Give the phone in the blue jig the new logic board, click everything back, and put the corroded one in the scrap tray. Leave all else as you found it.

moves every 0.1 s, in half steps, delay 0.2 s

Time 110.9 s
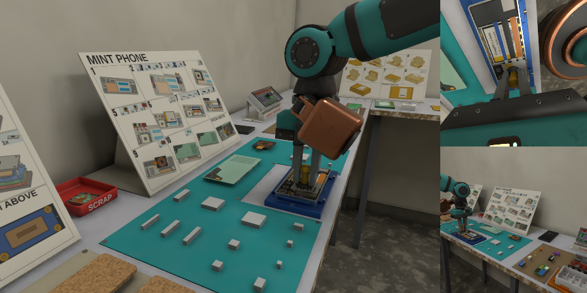C518 R538559381500600500589500454018

R502520500
R502520500500500500500
hold
hold
R502516500505500509500
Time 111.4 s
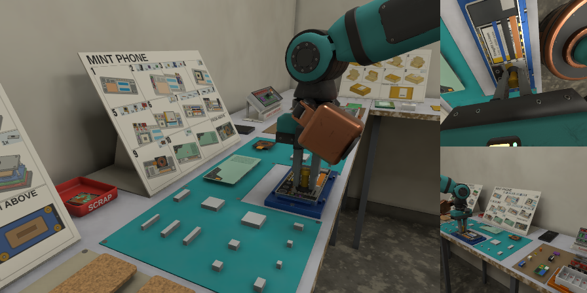C518 R538560381500600500589500454018

R504516499511500521500
R504514499514500528500
R504516499514500528500
R504516499511500519500
hold
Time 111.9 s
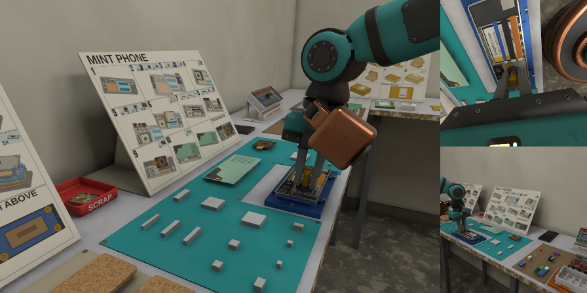C518 R538560381487599506588514454018

hold
hold
R502504500
R500488502
R499474520500500498500
R494464545
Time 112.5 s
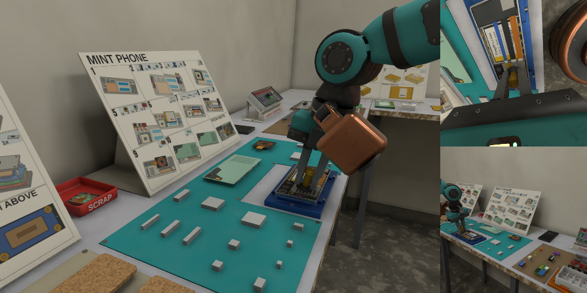C518 R539559381482598509587520455018

R491466580497500494500
R486476605497500492500
R485484621497500490500
R483488626497502492500
R483490627497502492500
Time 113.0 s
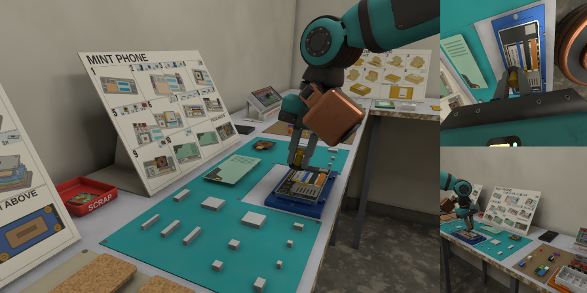C518 R536554398486599507588516455018

R483492627497502492500
R483496626497500490500
R483500626497500490500
R483504626499500492500
R483506626499500492500
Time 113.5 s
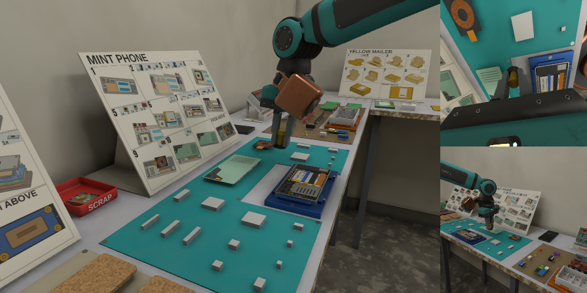C518 R533553424491600503588509454018

R485508623499500492500
R484510617497500492500
R487516597497500492500
R492518570
R495512537501500496500
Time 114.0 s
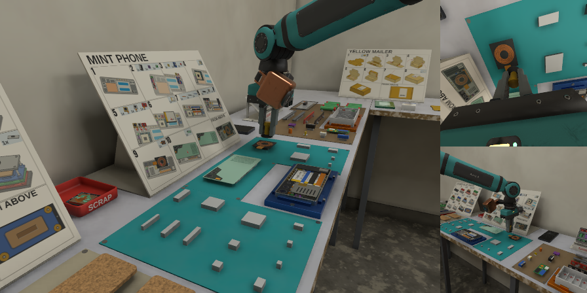C518 R529555451498600500589502454018

R498504514
hold
hold
hold
R498512498
R495524497
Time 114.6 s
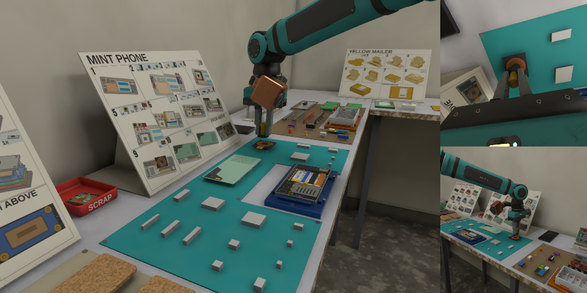C518 R529557458500600500589500454018

R495528497
R498520498
R500512498
R502510498
hold
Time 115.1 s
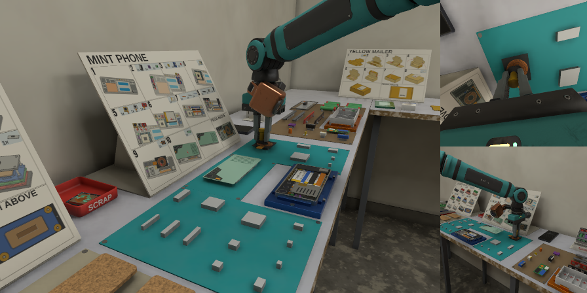C518 R528562458500600500589500454018

hold
R502492498
R501478494
R505458477
R511444452
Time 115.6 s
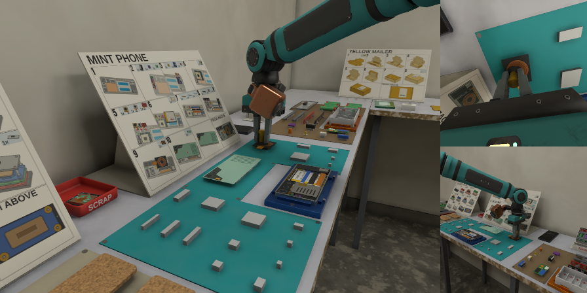C518 R528562458500600500589500454018

R519450421
R524468398
R528480383
R530488379
R529492377
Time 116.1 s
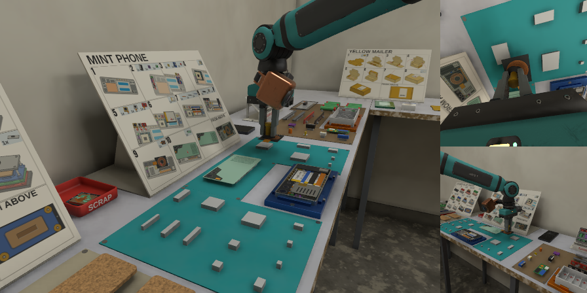C518 R531554444500600501589500454018

R529496377
R529500377
R529502377
R528506379
R526510383
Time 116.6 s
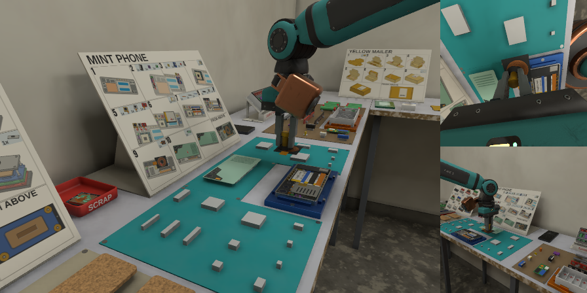C518 R537553418500600501589500454018

R523518404
R518524429
R511518460
hold
hold
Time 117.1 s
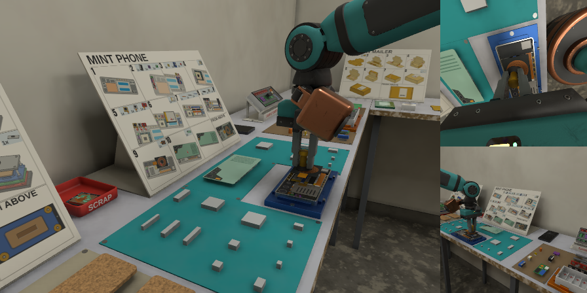C518 R542558396500600501589500454018

hold
R500506500
R500512500
R500516500
R500514498
R502514498
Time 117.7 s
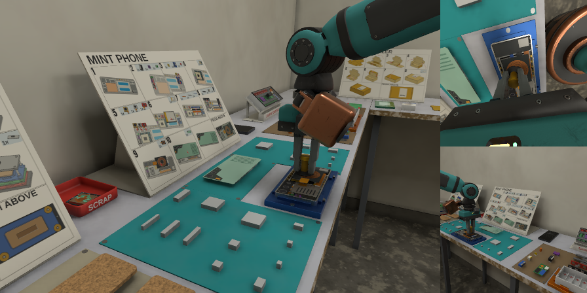C518 R542559395500600500589500454018

R502518498
R502520498
hold
R502518498500500500500
hold
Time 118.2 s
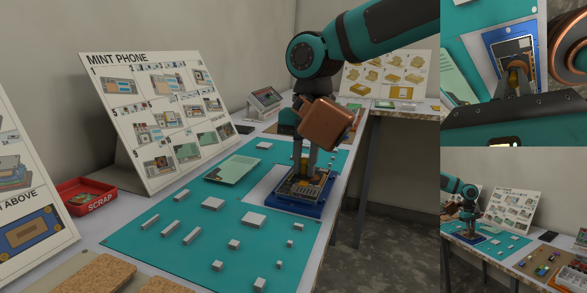C518 R541560395500600501589500454018

hold
R502518498506500511500
R502516498509500521500
R504514497514500528500
R504516497512500529500
R504516497509500521500
hold
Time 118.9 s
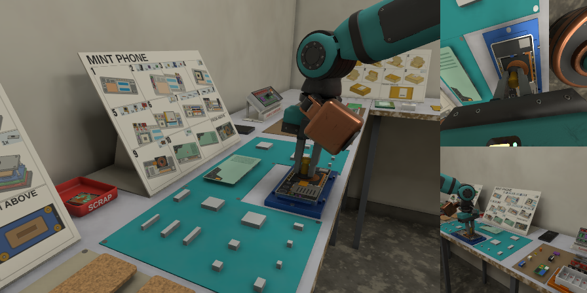C518 R542560395488599507588514454018

hold
hold
R502504500
R498488500
R483474508499500496500
R462464517497500494500
